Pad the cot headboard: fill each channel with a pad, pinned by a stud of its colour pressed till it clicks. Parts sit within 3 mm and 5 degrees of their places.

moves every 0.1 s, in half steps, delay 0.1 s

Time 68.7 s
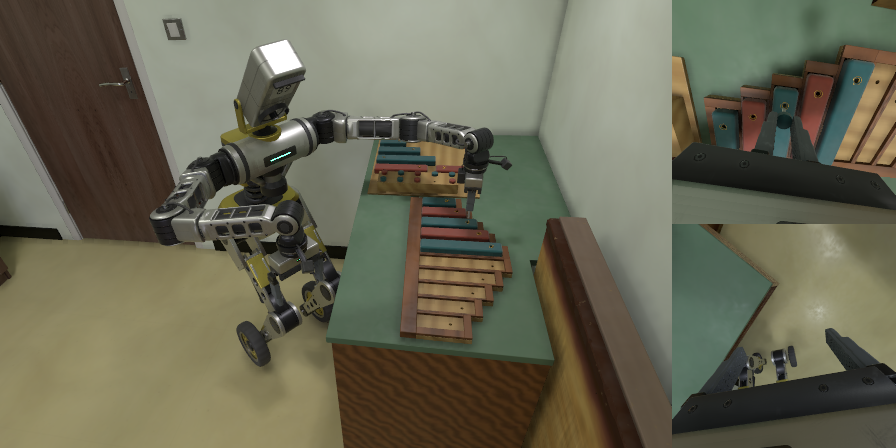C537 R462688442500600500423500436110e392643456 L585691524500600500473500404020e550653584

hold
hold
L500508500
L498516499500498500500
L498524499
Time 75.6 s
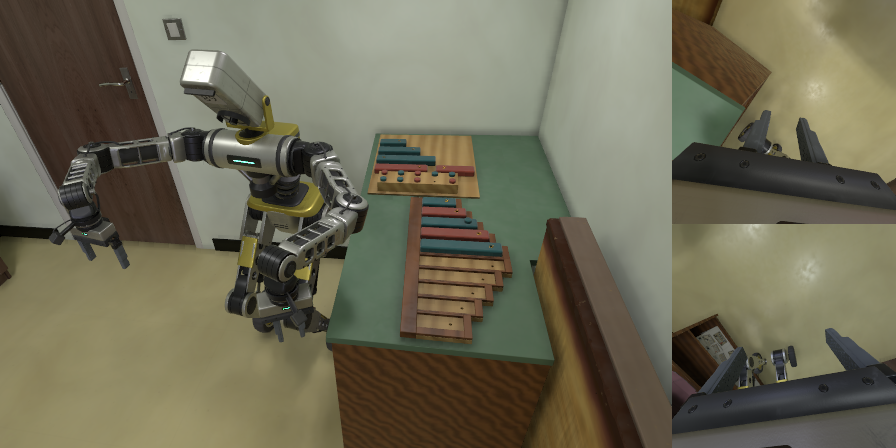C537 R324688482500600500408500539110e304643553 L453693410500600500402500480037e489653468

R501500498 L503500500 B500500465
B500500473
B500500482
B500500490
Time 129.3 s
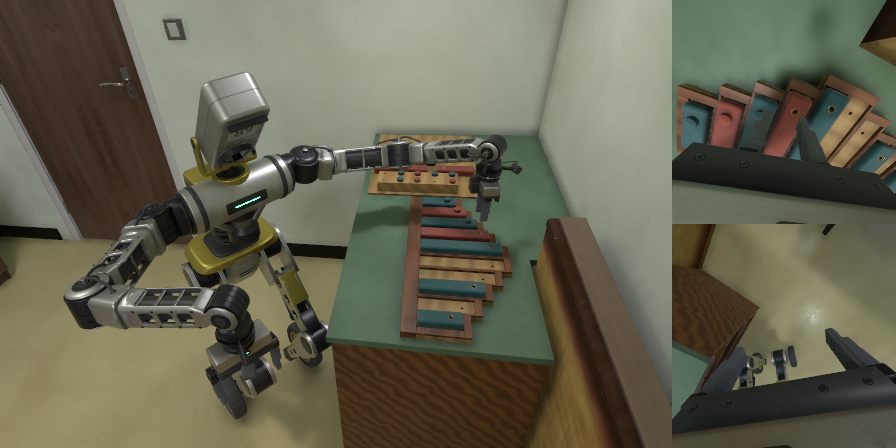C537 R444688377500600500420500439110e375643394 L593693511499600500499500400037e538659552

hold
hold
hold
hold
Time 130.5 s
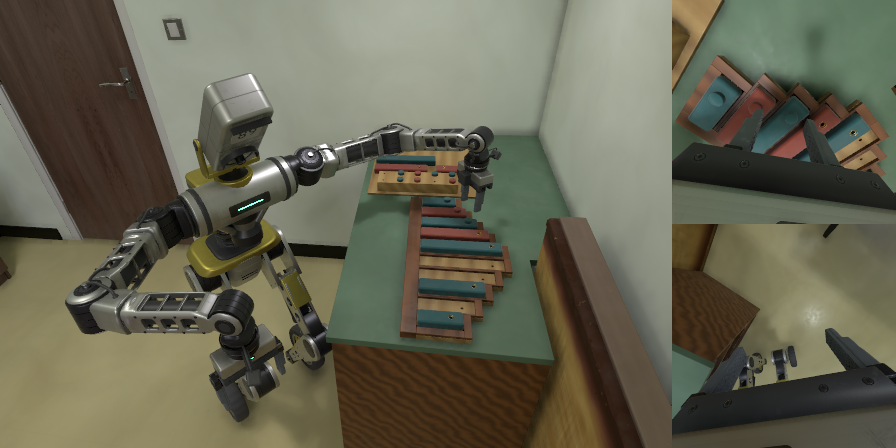C537 R444688376500600500420500439110e375643394 L585693534500600500547500412057e528653576

L461502600499430502500
L461500600500430500500e432448566
L462500599500430500500
L462502599499430502500
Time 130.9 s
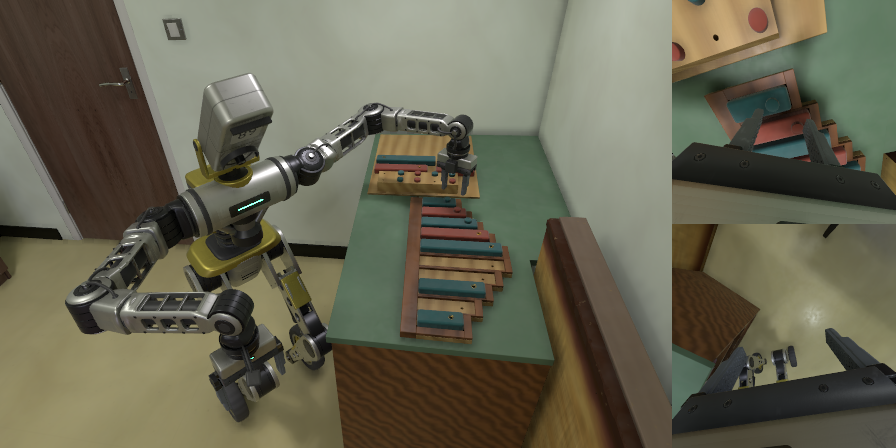C537 R444688376500600500420500439110e375643394 L577693555501600500585499447057e514641590

L461502600500428503500
L461502600502428501500
L461500600500430500500e439478530
L461500600500430500500e443484525
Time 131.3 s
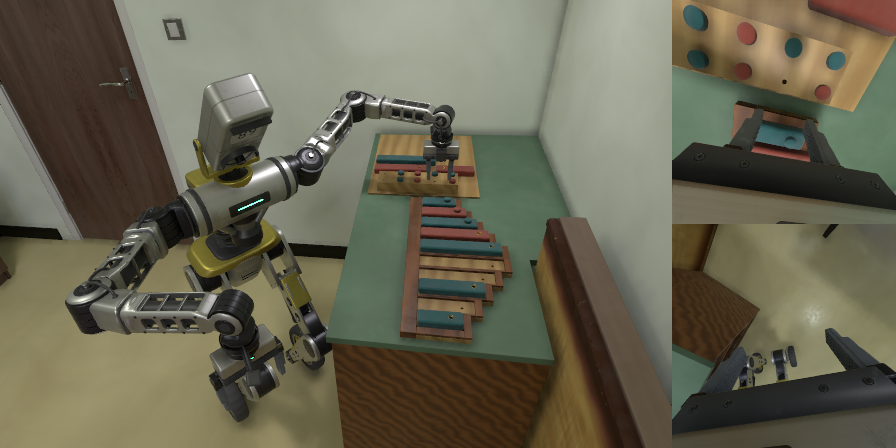C537 R444688376500600500420500439110e375643394 L569693577500600500600500497057e500634598

L464502600500430500500e447486521
L462502599502430501500e453486516
L462502599502430501500e456488513
L461500600500430500500e460490511
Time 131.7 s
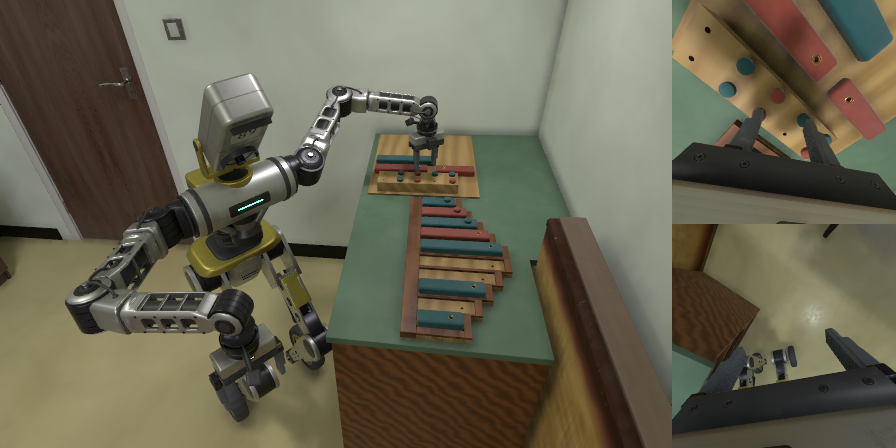C537 R444688376500600500420500439110e375643394 L561694598500600500588500548057e489631602

L461500600500430500500e467494509
L461502600500430500500e474496507
L462502599502432501500e481500505
L463504594502434501500e488504505
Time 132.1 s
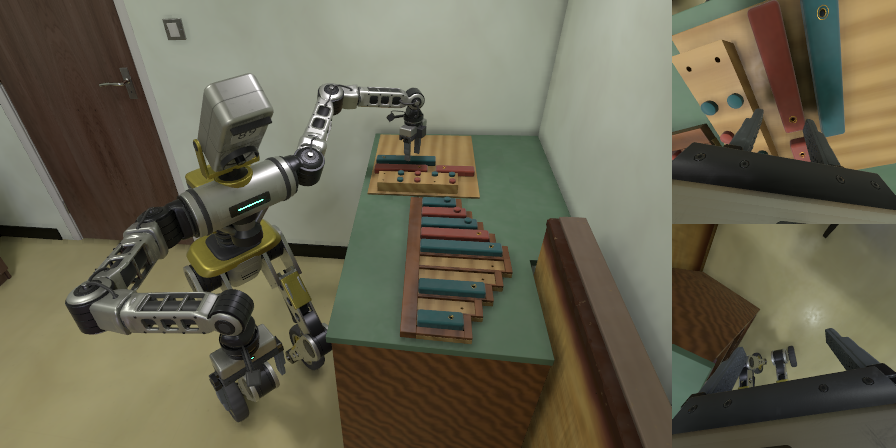C537 R444688376500600500420500439110e375643394 L553694619500600500552500585057e483631603

L467508587500440500500
L473518571500454500500
L481526552502470501500
L490528531502486501500
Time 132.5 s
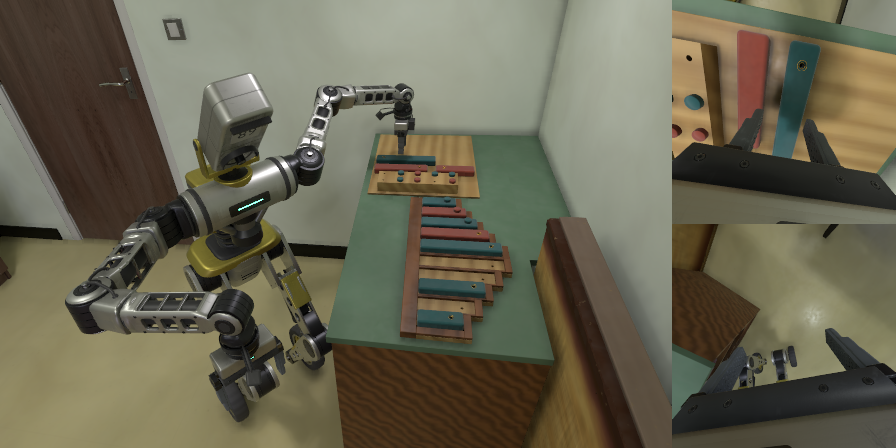C537 R444688376500600500420500439110e375642394 L547698635500600500520500598057e482633604

L494524516
L499514504
L500506500
hold
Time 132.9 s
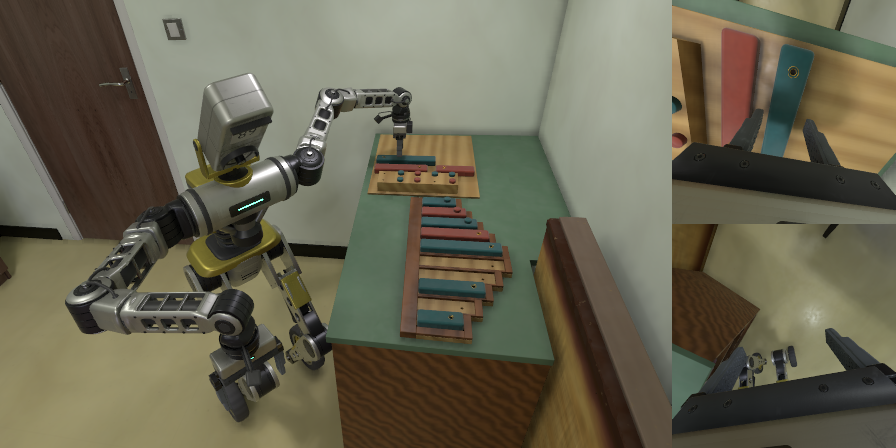C537 R444688376500600500420500439110e375642394 L546701637500600500518500598057e483635605

hold
hold
L501514498
L501528498501502498500
L501536496
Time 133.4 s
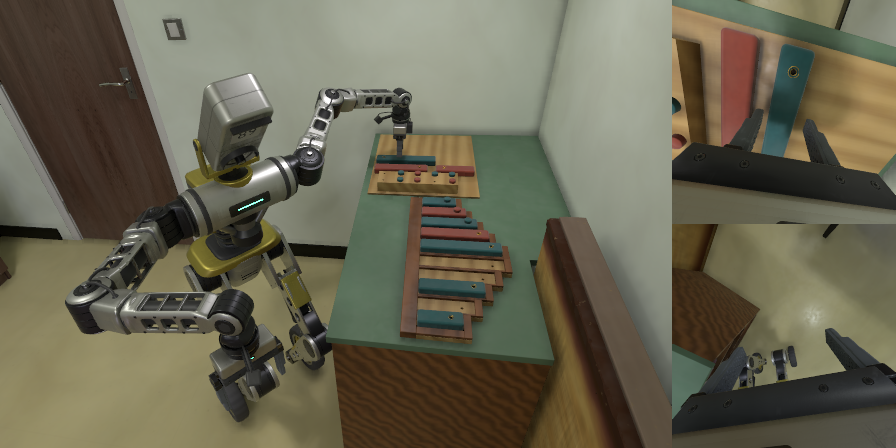C537 R444688376500600500420500439110e375642394 L546703636500600500518500598057e483636605

L500532497
L500524500
L502516501
L500508500
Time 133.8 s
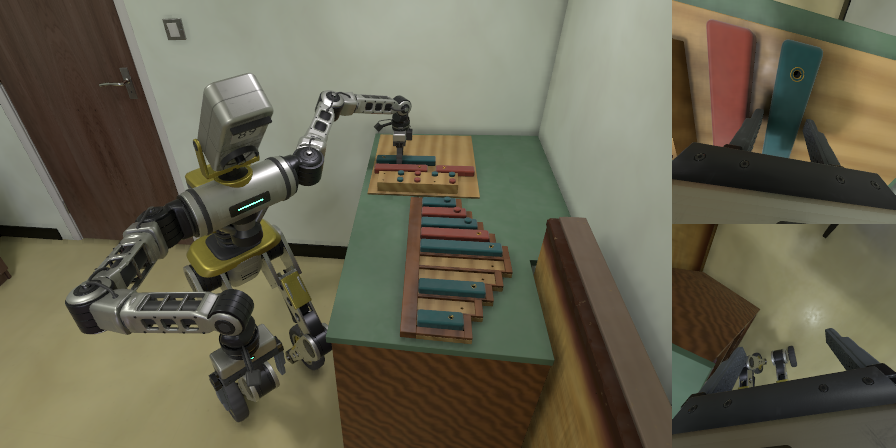C537 R444688376500600500420500439110e375642394 L546709636500600501519499598057e483638606

hold
hold
hold
L500500500500500500460
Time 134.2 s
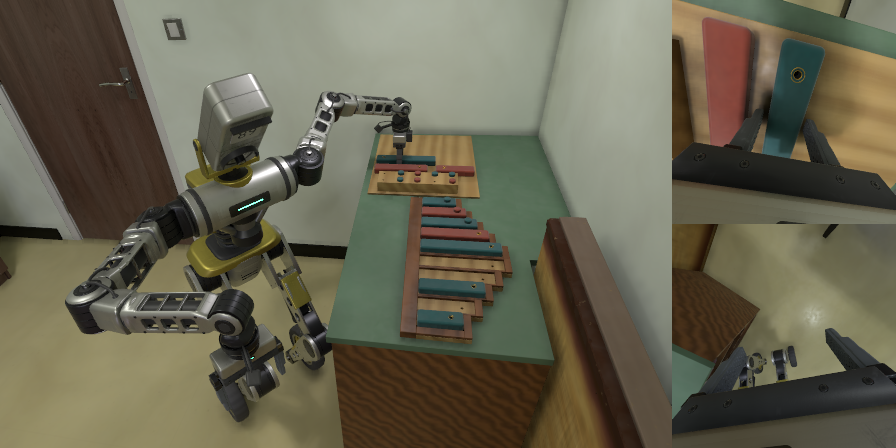C537 R444688376500600500420500439110e375642394 L546710636500600501519499598057e483638606

L500500500500500500460
L500500500499500502460
L500500500499500502490
L500498500500500500490
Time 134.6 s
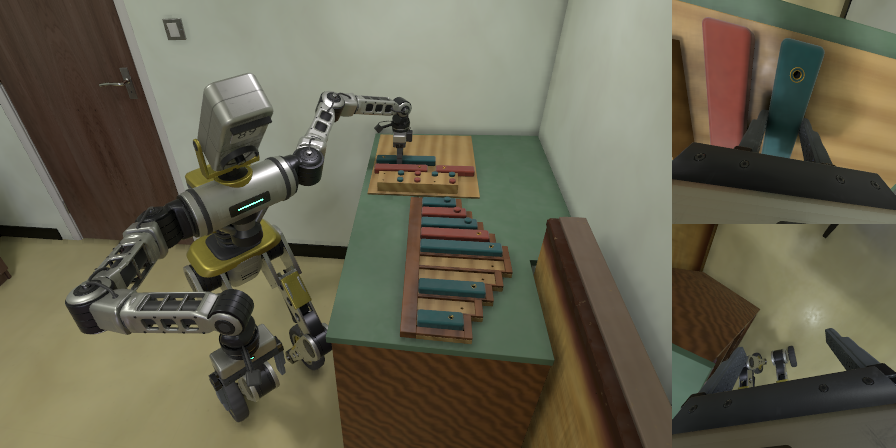C537 R444688376500600500420500439110e375642394 L546710636500600500519500598043e483638605

L500488500500500500490
L500476500e496494499
L500460500e494488498
L501450496e493482496
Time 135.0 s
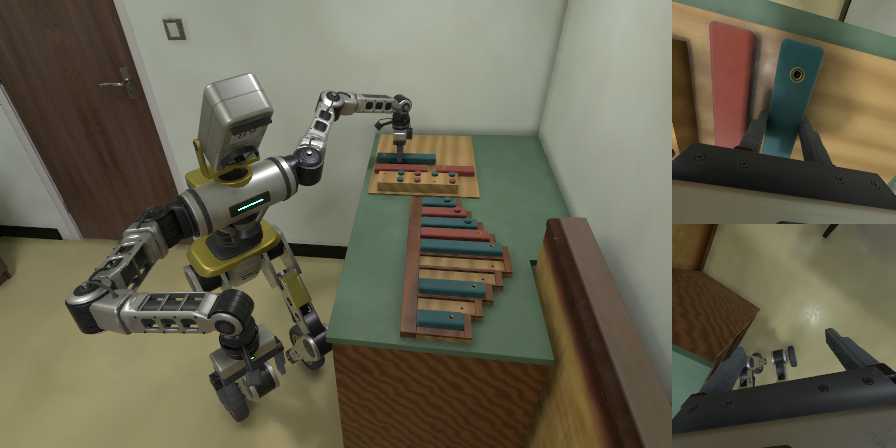C537 R444688376500600500420500439110e375643394 L546705636500600500519500598043e482636605

L506440474500510500500
L512440445500524500500
L516458417500542500500
L520482397500558500500
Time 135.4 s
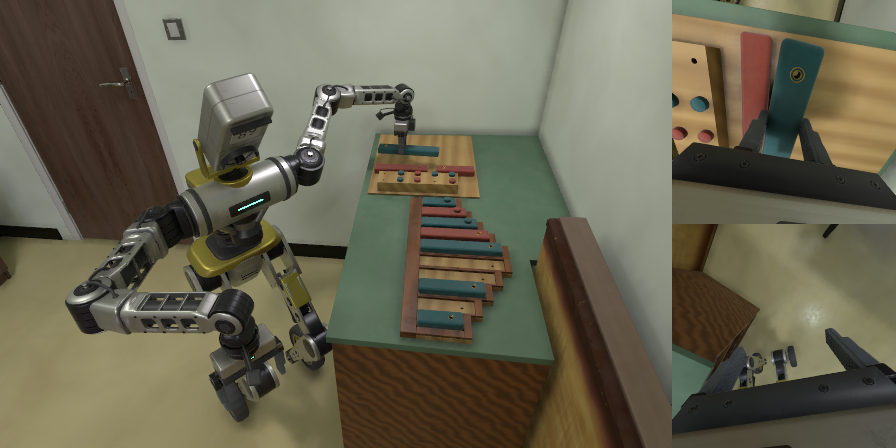C537 R444688376500600500420500439110e375642394 L549694626500600501535499594043e480630604

L522496389500566500500e500492497
L522498386497568500500e508502499
L523500387497570500500e518504497
L523500387500570500500e527506496
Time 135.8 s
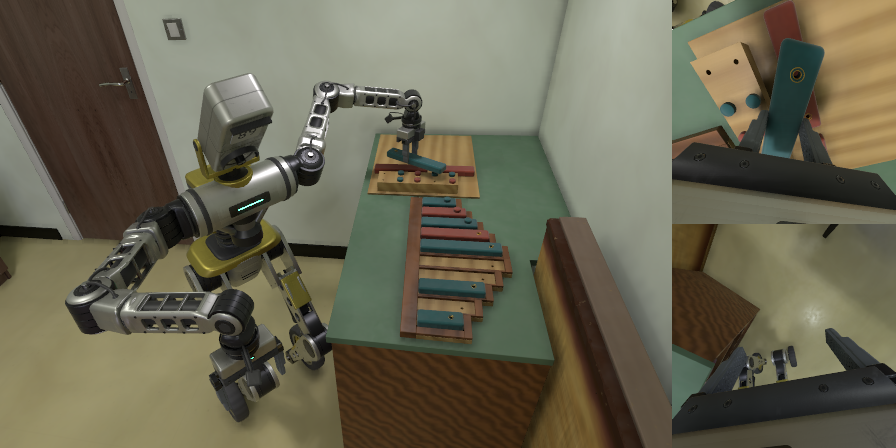C537 R444688376500600500420500439110e375643394 L553693602500600500576500565043e482628603

L523500387500568500500
L523500387498566499500
L523502387499568502500
L523500387499568502500
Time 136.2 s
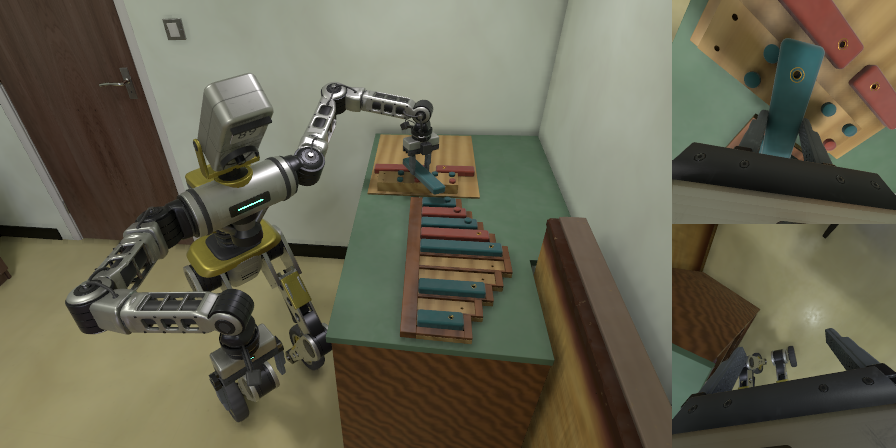C537 R444688376500600500420500439110e375642394 L558693578500600500598500520043e490630601

L523500387498568499500e559522482
L522500389498568499500e565530478
L523500387498568499500e571534471
L523500387500568500500
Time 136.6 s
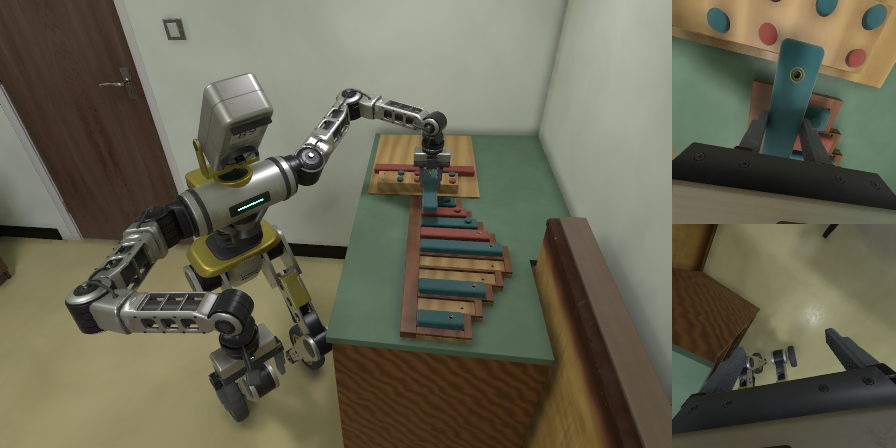C537 R444688376500600500420500439110e375642394 L563693554500600500595500470043e504635596

L522500389500566500500
L522500389500566500500
L522500389500568500500
L523500387500568500500
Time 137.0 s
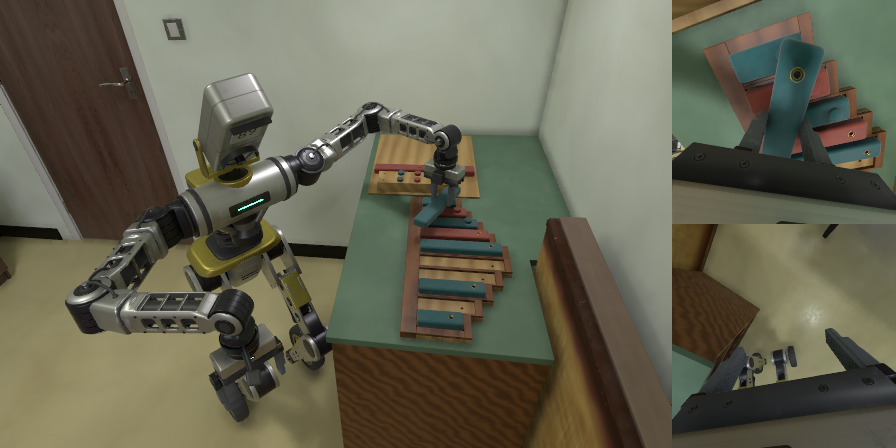C537 R444688376500600500420500439110e375642394 L568693530500600500569500427043e521645584

L523500387498568499500
L523500387498568499500
L523500387500568500500
L521502387500566500500e542540387
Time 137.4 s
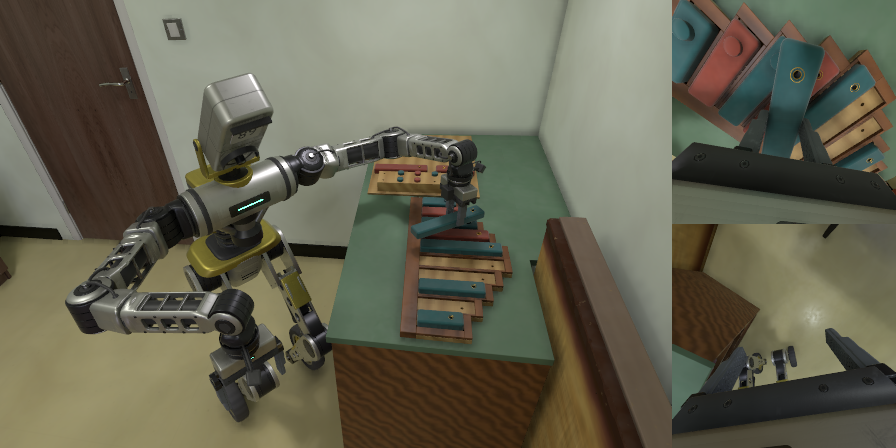C537 R444688376500600500420500439110e375642394 L573693506500600500525500403043e535661563

L520508394498562499500e529514402
L518516406498556499500e520504413
L516530427498540499500e511504436
L511540452498522499500
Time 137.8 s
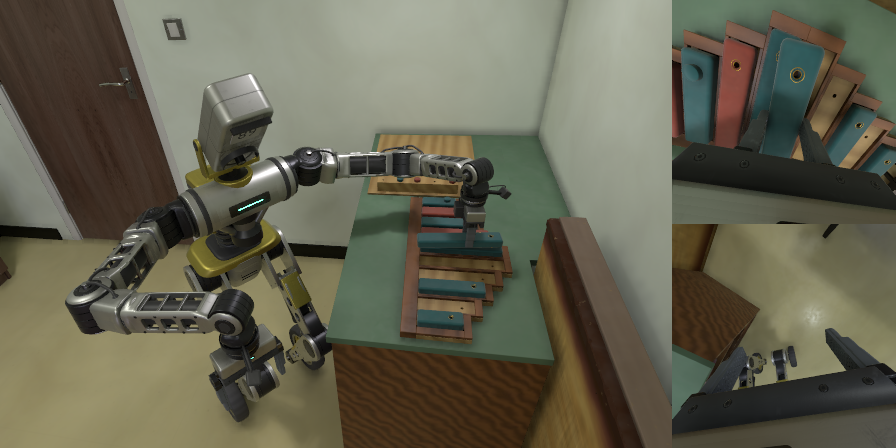C537 R444688376500600500420500439110e375642394 L576697486499600500485500401043e539663544

L506538477
L503530490500502500500
L501516498
L500506500
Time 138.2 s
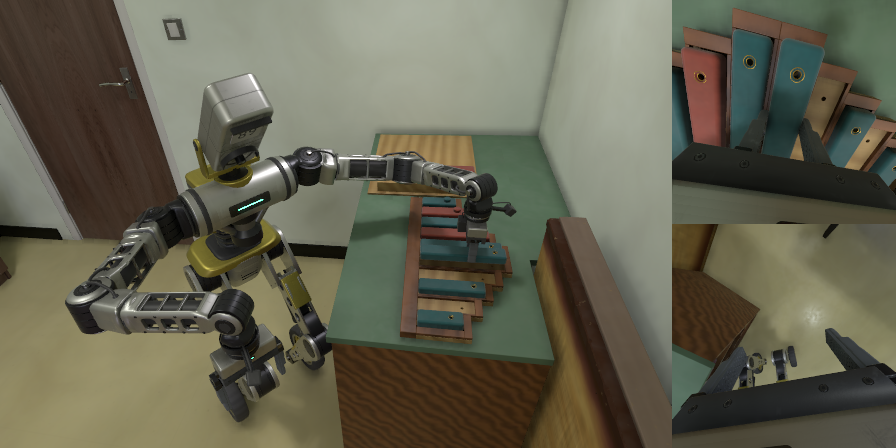C537 R444688376500600500420500439110e375642394 L577703482500600500481500402043e539665541

hold
L500500500
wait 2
L501506498500500497500
L501514498499500494500
L500516500499500494500
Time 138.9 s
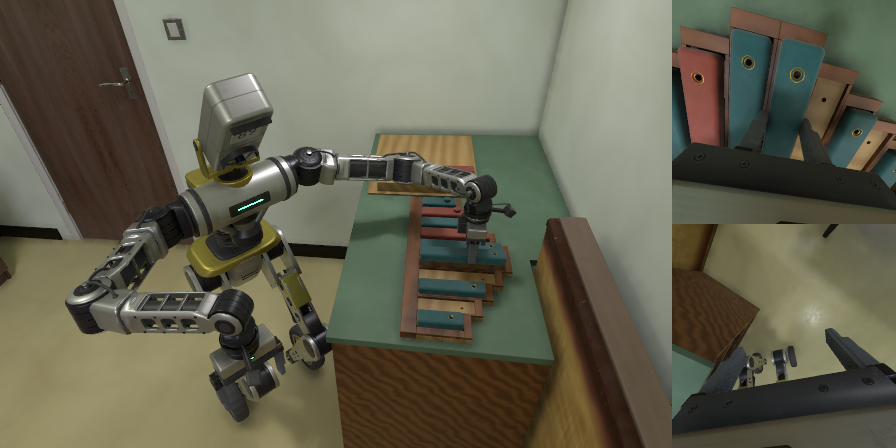C537 R444688376500600500420500439110e375643394 L577704482501600500482500402043e539666542

L500514500
L497510500
L494508501
L497510500500498503500
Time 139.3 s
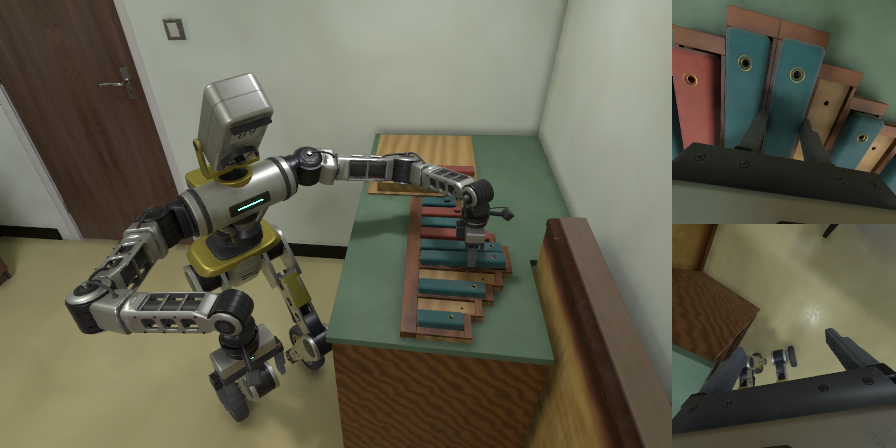C537 R444688376500600500420500439110e375642394 L577707482503600499481500402043e539666543

L500514500501498506500
L498512499501500506500
L498508499
hold
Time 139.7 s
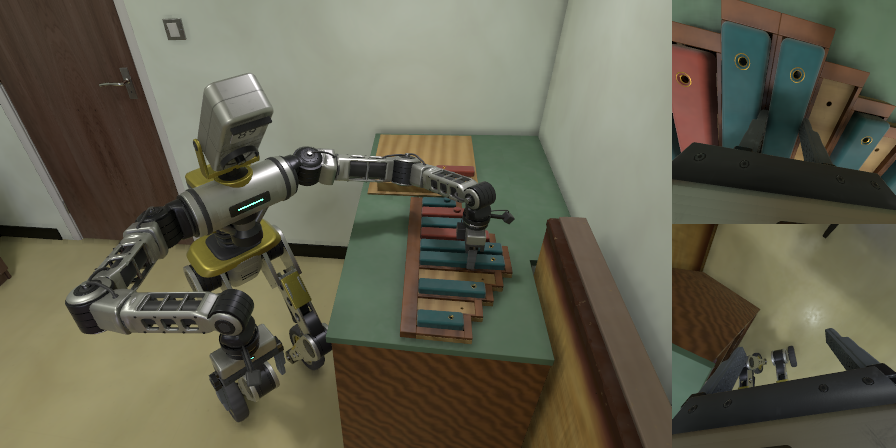C537 R444688376500600500420500439110e375642394 L577708482500600500482500402043e539667542

hold
L500508500501500498510
L500508500501500498503
L500500503
L500488500
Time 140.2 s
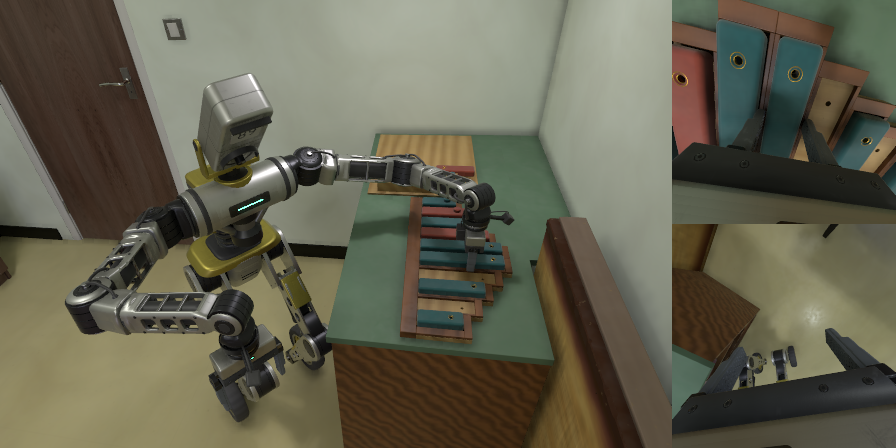C537 R444688376500600500420500439110e375643394 L577709482500600500482500402046e539667542

L500476500
L500466500
L497454513
L493442533
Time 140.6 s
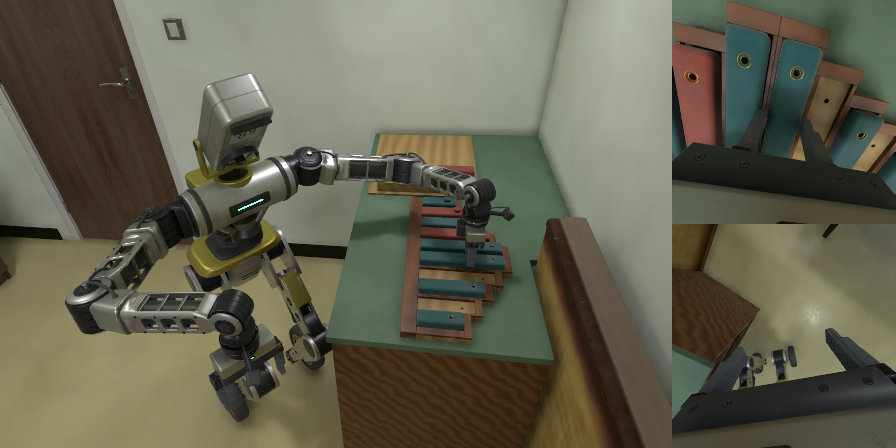C537 R444688376500600500420500439110e375642394 L577703482500600500482500402046e539665542

L487446562
L480468587
L477488603
L476496607
